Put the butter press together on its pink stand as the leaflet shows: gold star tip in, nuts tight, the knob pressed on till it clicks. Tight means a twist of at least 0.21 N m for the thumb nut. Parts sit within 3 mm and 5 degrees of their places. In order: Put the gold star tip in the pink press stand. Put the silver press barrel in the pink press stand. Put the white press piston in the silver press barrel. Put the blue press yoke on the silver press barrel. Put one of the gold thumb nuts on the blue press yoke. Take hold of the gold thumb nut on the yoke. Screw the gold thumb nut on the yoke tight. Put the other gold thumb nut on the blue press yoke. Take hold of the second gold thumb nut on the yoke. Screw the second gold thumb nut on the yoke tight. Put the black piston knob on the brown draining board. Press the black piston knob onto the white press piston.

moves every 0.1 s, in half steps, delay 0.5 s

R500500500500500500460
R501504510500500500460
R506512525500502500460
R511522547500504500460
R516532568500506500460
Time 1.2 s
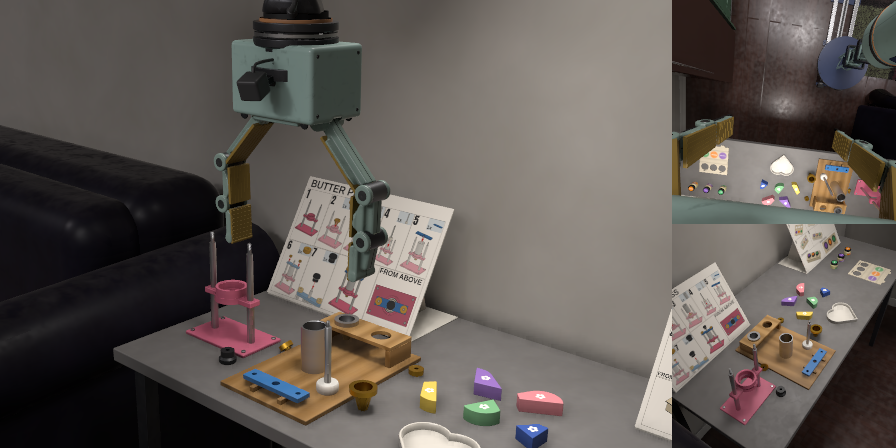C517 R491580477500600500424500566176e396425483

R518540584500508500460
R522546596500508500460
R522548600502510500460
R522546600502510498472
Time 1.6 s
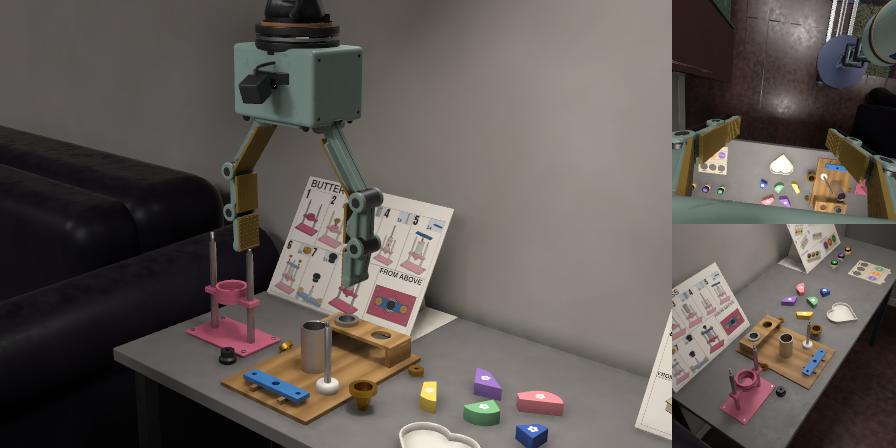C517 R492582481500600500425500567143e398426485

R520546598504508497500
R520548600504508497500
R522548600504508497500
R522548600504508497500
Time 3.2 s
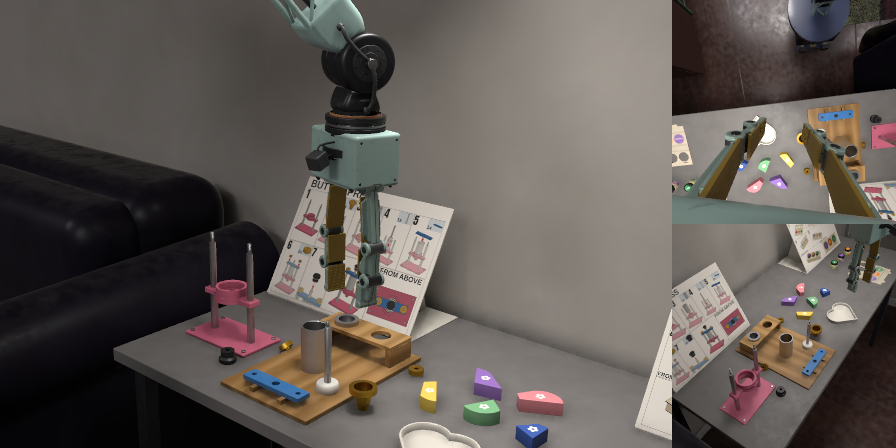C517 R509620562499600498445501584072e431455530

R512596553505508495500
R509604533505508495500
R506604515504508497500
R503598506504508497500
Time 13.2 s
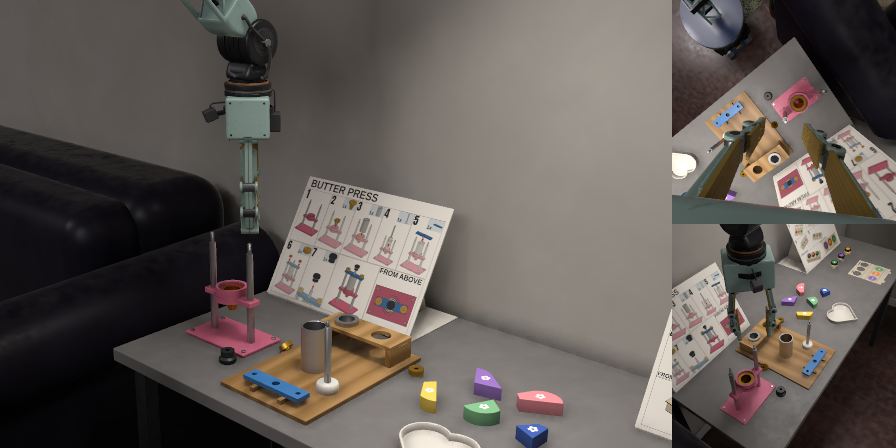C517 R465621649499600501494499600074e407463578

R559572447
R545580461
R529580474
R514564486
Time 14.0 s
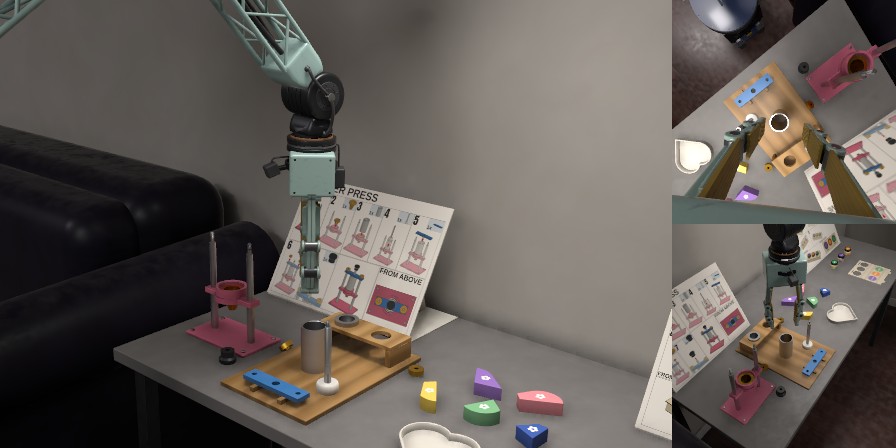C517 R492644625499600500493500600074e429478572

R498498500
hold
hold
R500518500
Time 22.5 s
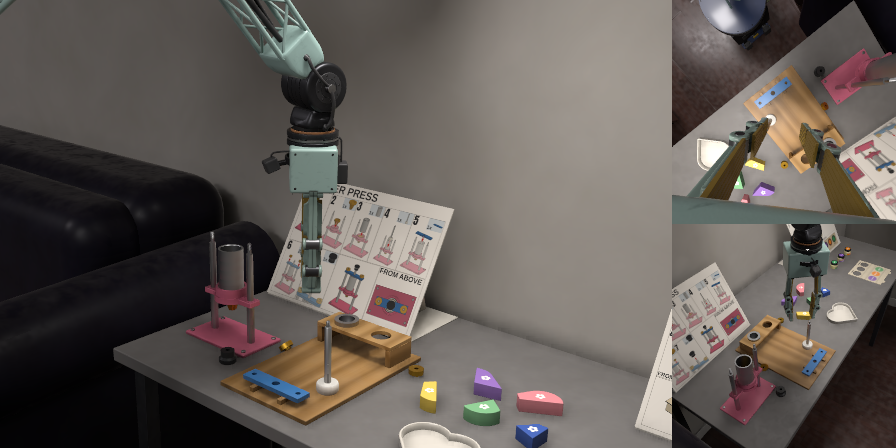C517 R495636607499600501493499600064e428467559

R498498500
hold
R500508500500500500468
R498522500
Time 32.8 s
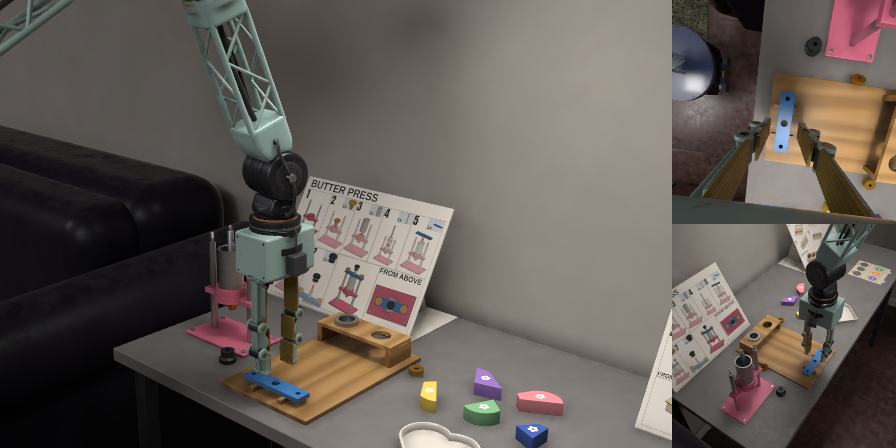C517 R476670599500600499566501575053e434479568

R498536500
R500534500
R500526500
R500520498
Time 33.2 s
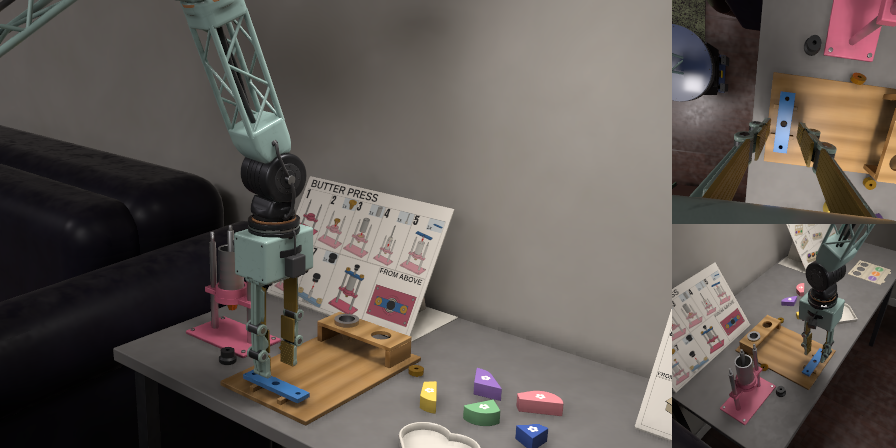C517 R476670599500600499566500575053e434480568

hold
hold
hold
hold
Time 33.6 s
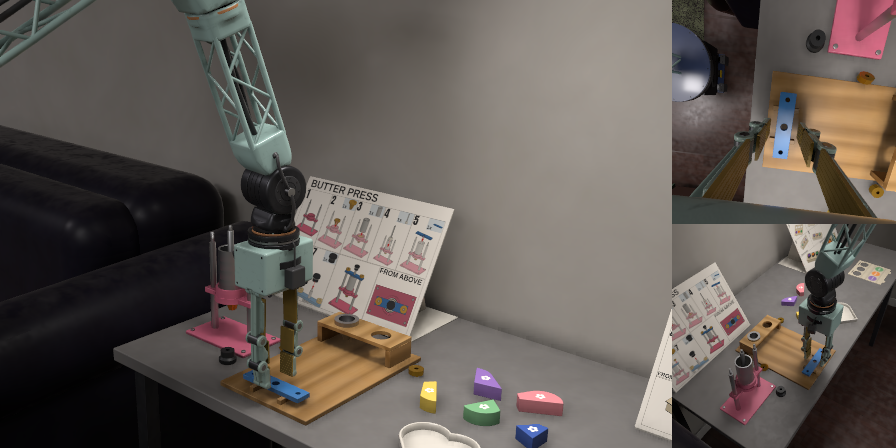C517 R476676599500600499566500575053e437484570

R500500502500500500460
R500500502500500500460
R500500500500500500460
R500500500500500500460
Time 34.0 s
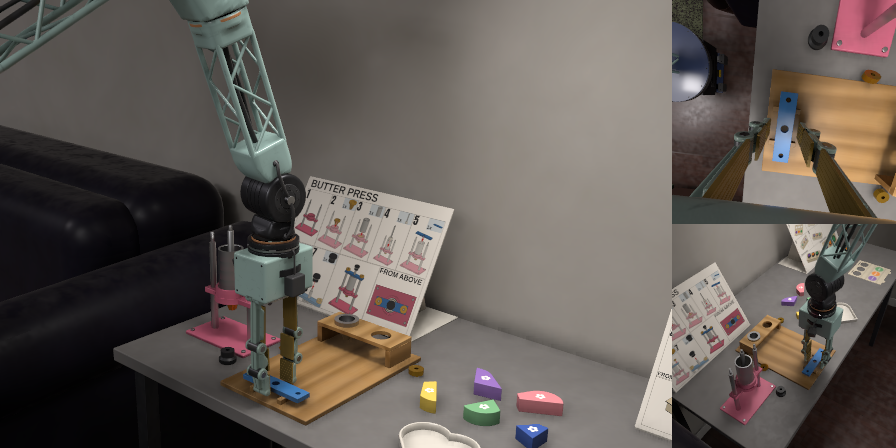C517 R476679599500600499566500575053e438486571

R500500500500500500462
hold
R500498500
R500486500
R500468500
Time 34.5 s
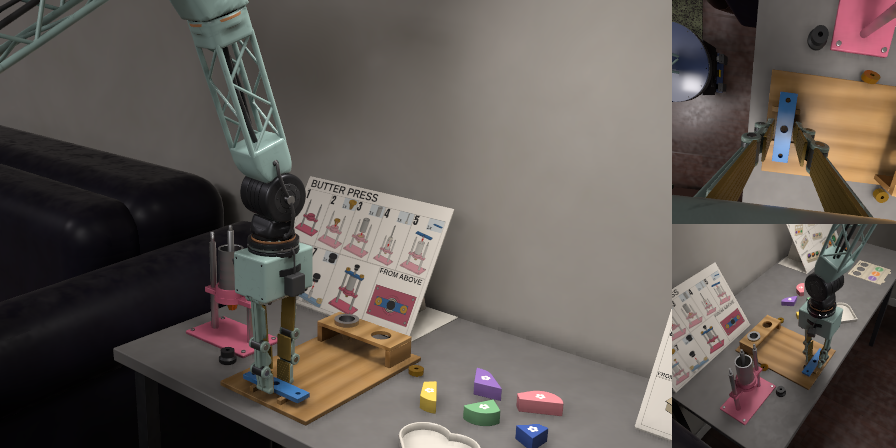C517 R476679599500600499566500575032e438486571

R500442500
R500422500
R498402502
R495392509
R489392526
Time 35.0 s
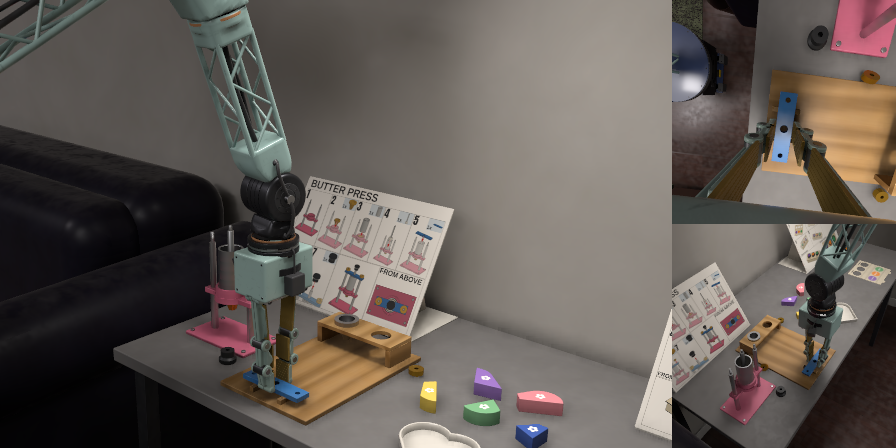C517 R476677599501600499566500575031e436484570

R482396543
R474410562
R468422577
R464436590
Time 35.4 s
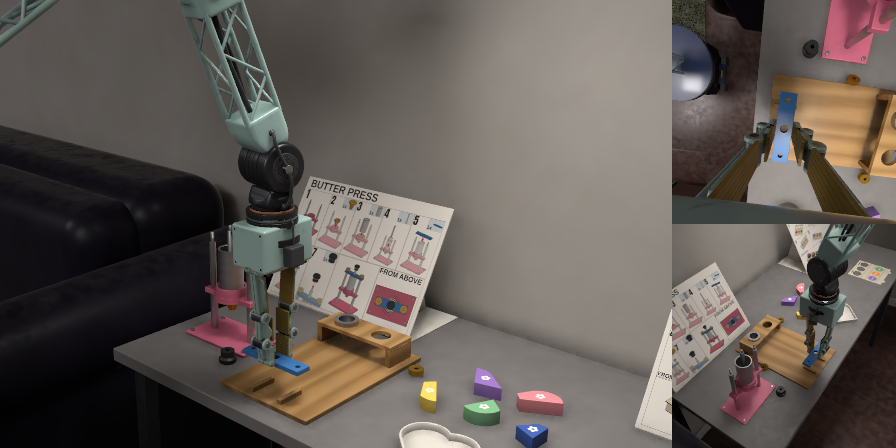C517 R476660599501600500566499575031e428470564

R459444597
R459450599
R459450599
R459452599
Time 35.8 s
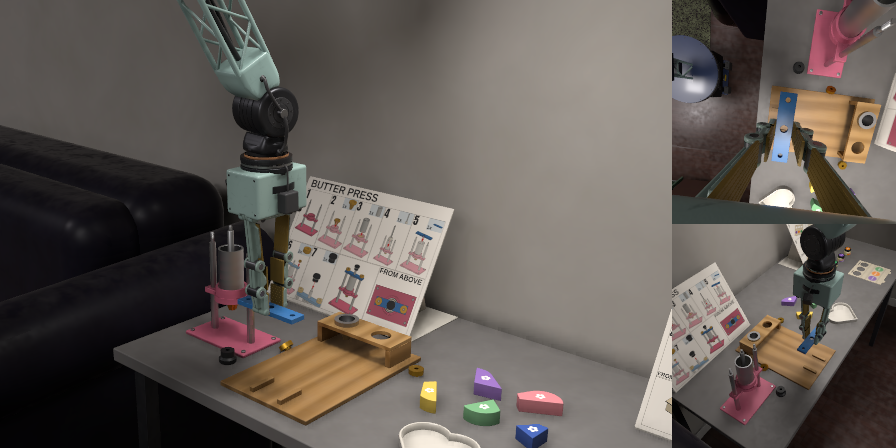C517 R472639609501600499566500575031e416459564

R459452599
R459454599
R459458597
R461472592
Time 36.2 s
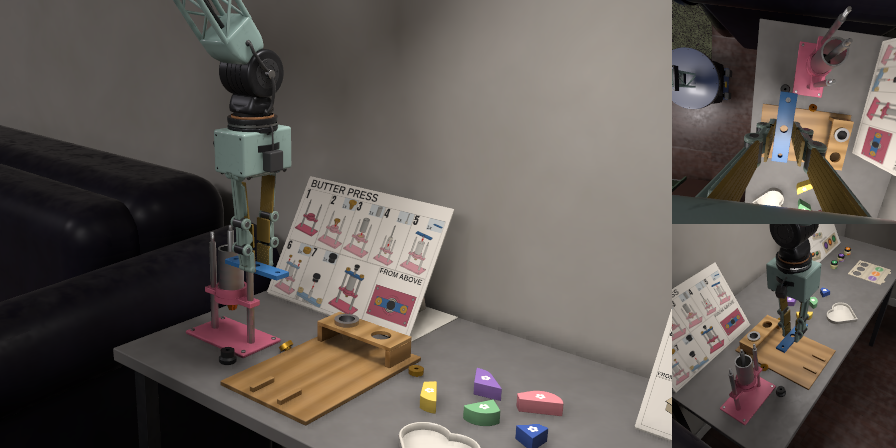C517 R464628628501600498566501575031e406457572

R465490584
R478514556
R489528524
R499524504
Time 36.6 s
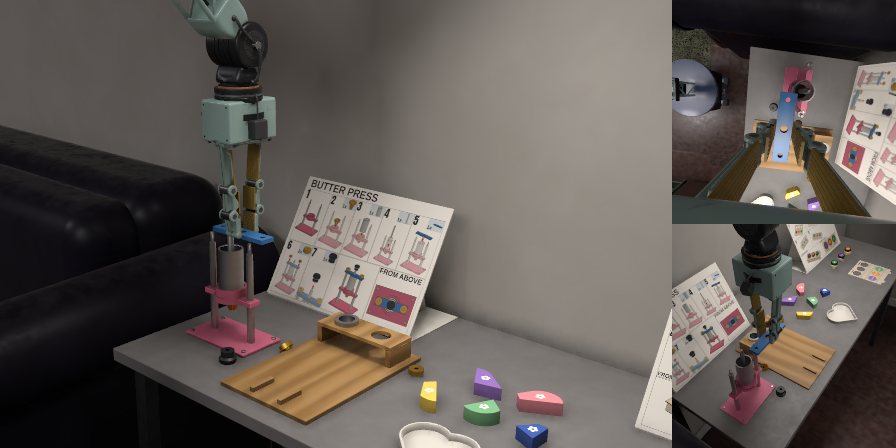C517 R455618648501600498566501575031e398458579

hold
hold
hold
R500512502
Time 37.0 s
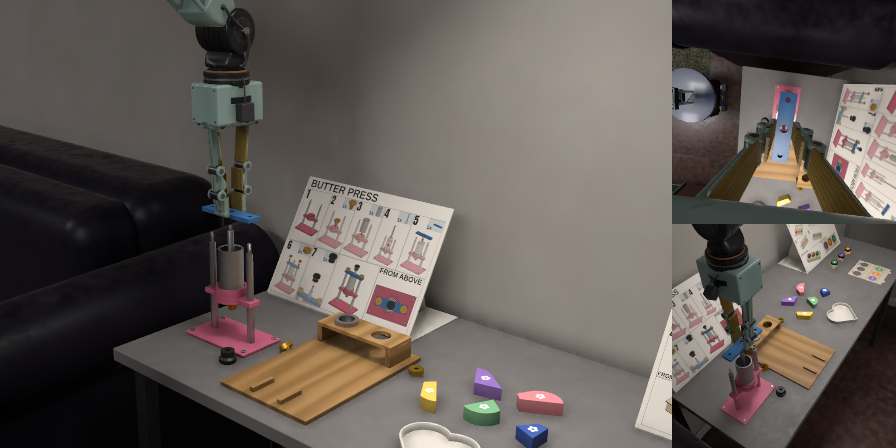C517 R449616662501600497566501575031e395462586

R500522502
R500526502
R500522500
R500520498
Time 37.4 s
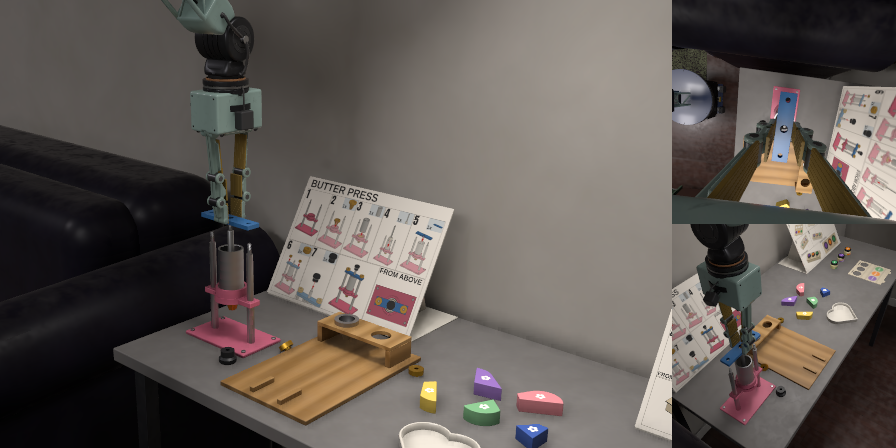C517 R449619663500600500566500575031e396463586

R500520500
R500518500
R500518500
R500524498
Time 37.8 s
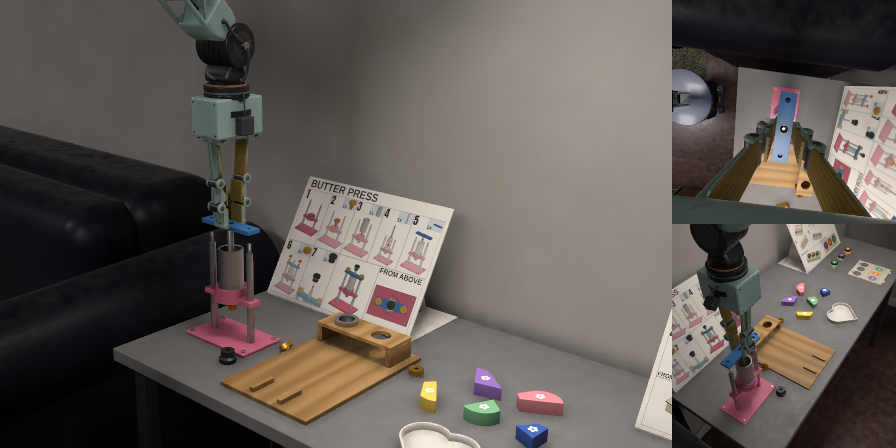C517 R449623663500600499566501575031e397465588

R500528498
R500526500
R500518500
R500508500
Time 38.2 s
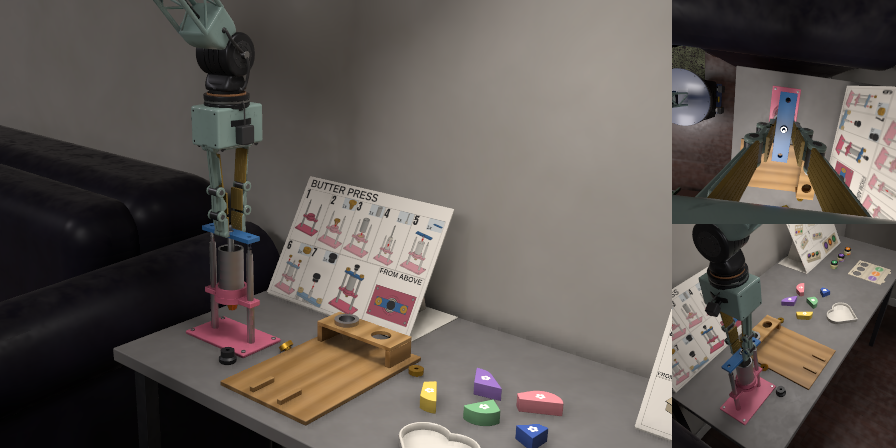C517 R449627663500600499566500575031e398467590

hold
hold
R500500500500500500518
hold
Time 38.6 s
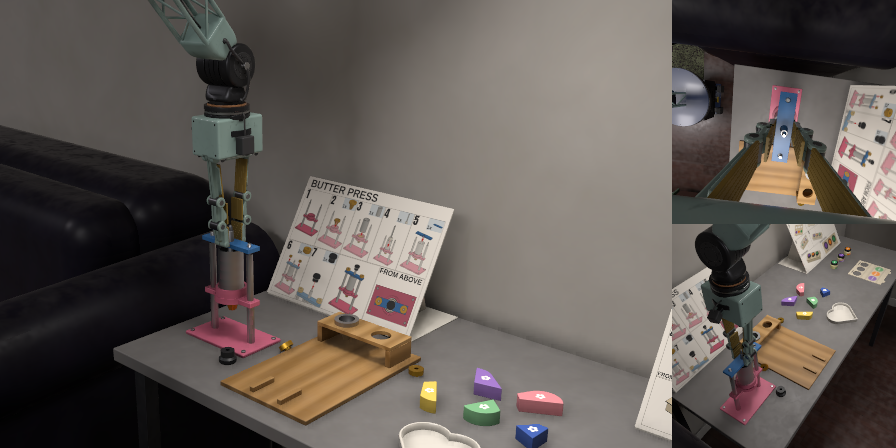C517 R449632663500600499566500575031e399469591

hold
hold
R500498500
R500486500
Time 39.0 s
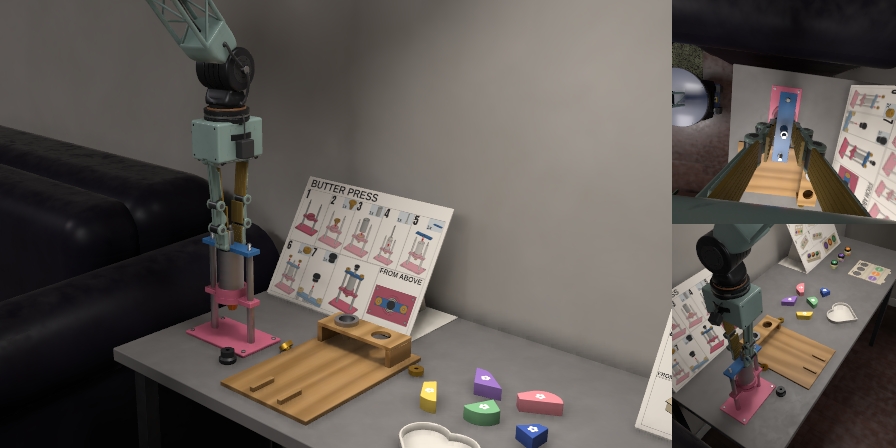C517 R449633663500600499566500575031e399470591

R500470500
R500448500
R506436497500500502500
R530440484503498504500
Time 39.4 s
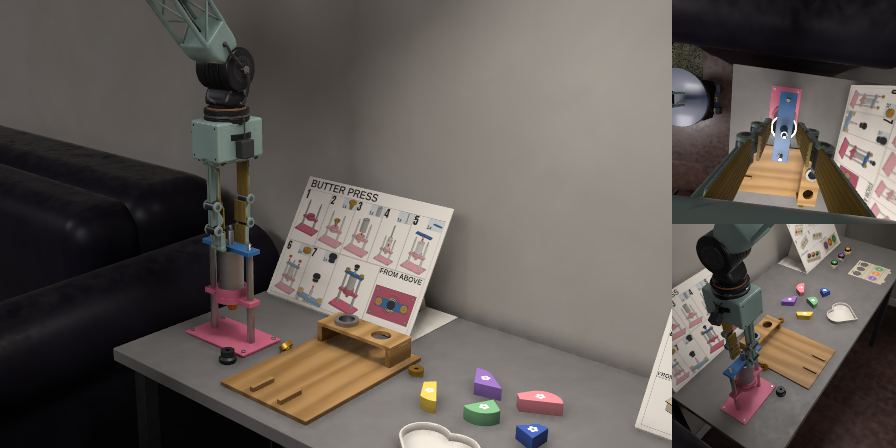C517 R449633663500600499566500575050e399470591

R558454468505498507500
R578482455505500509500
R586508451505500509500
R586532453505498509500
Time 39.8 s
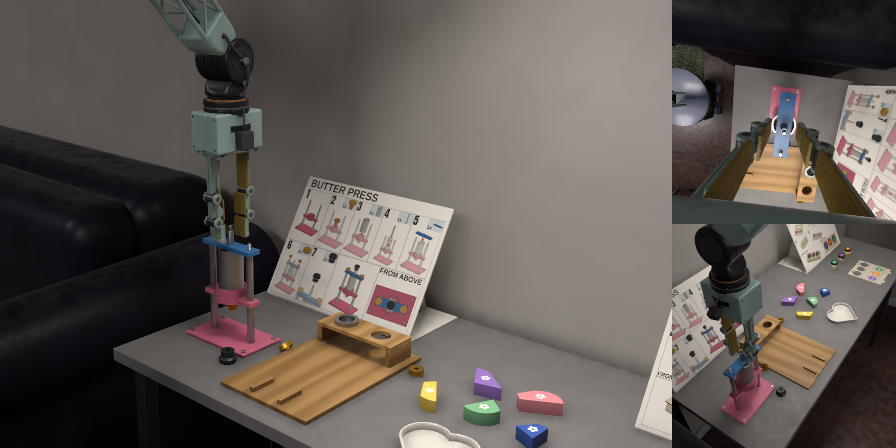C517 R449626663501600500566500575050e397465588

R582552454507498507500
R565572462507500507500
R546588471507500507500
R528602486507498505500
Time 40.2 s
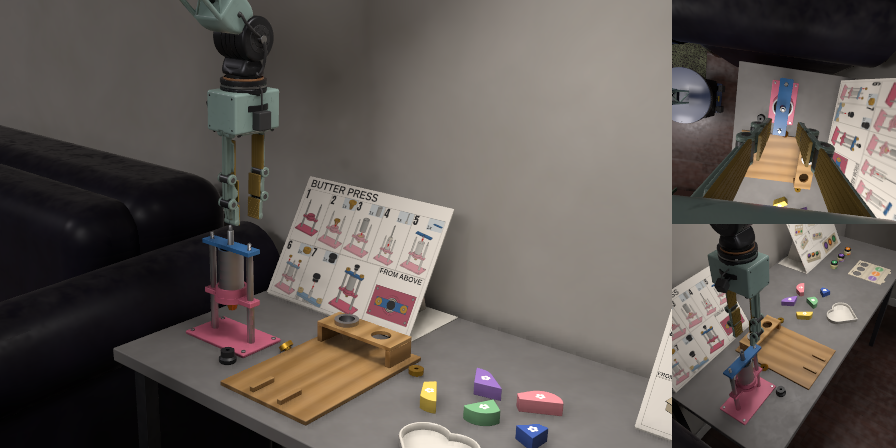C517 R459618657497600503565500576050e402463581

R515608492507498505500
R504610497509500505500
R502608500509500505500
R500600500509500505500
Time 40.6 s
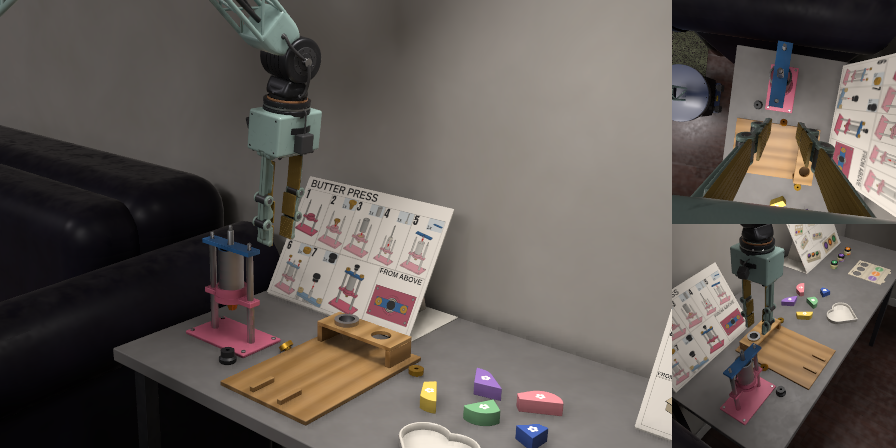C517 R475627648490599507565501576050e417471577

R498588502507500503500
R498566500507500503500
R498544500
R500520498
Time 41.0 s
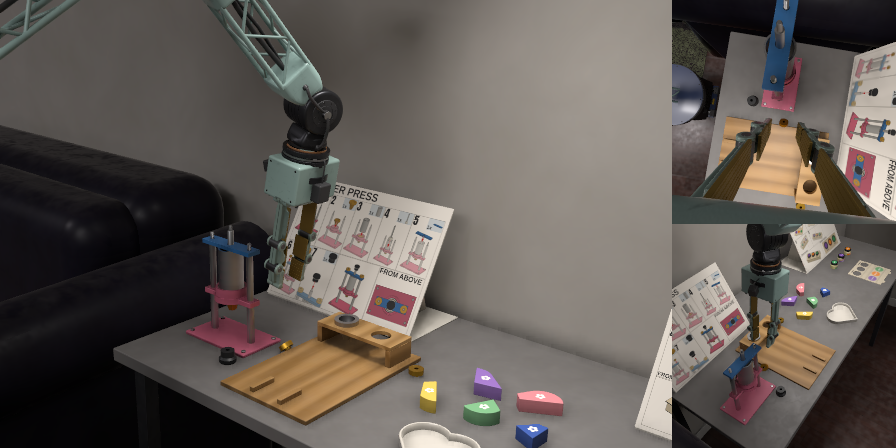C517 R479649646484598511564502577050e429485580

hold
hold
hold
R499516504
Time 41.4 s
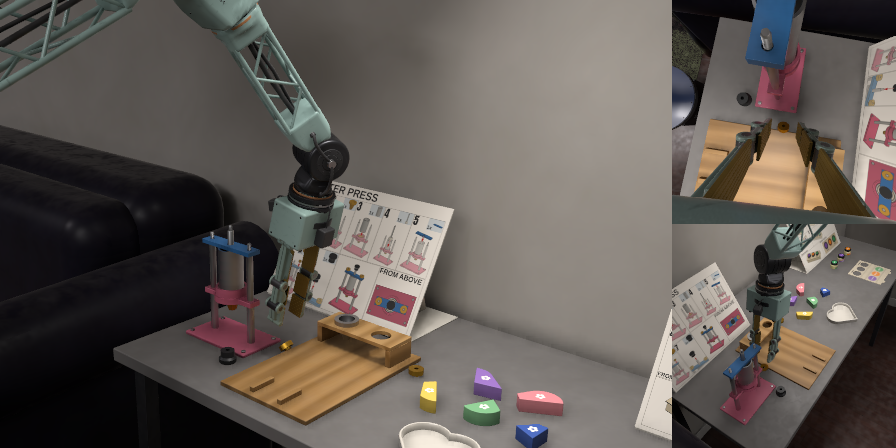C517 R479667646480597514563501578050e436497582

R495532507
R491546507
R489544508
R491536505
